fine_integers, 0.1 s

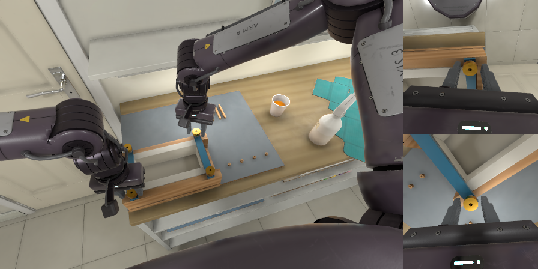R 514 -112 123, 0 0 -100, 49 87 0, 38. L 361 114 122, 0 0 -100, 13 99 0, 38. Base. Head -16 54. Camera 127 -20 652, 56 -16 -81, -28 -96 0
51420,-11233,12292,7894,30395,39,3804,36144,11439,12237,-1997,-31342,-10,3813,0,0,0,-2801,9388

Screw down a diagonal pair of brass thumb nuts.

51520,-11295,12318,7925,30393,55,4,36141,11402,12272,-1997,-31331,-4,13,2,-3,1,-2800,9385
